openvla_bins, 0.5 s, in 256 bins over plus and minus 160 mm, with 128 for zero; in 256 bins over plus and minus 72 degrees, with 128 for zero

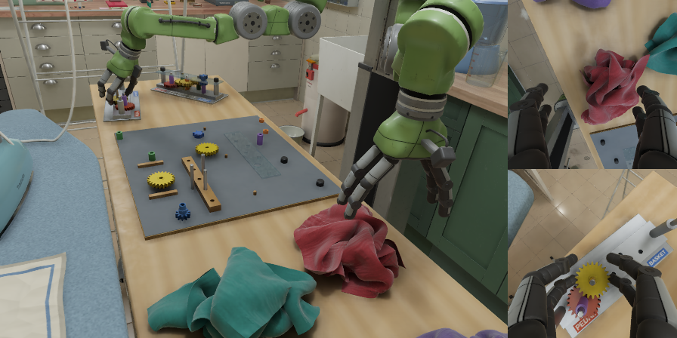R -429 -229 1182, -48 66 58, 36 -45 82, 42, tips 18 -29 147, 18 29 147, -18 32 147, -18 -32 147. L 216 53 597, -4 87 49, -99 1 -10, 126, tips 18 74 147, 18 -74 147, -18 -74 147, -18 74 147. Base. Camera 454, 4 -87 -49

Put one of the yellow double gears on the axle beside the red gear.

128 129 128 128 128 128 126 128 120 128 128 136 128 128 138 132 128 119 132 128 128 128 128 128 128 255 128 128 128 128 128 128 128 128 128 128 128 128 128 128 128
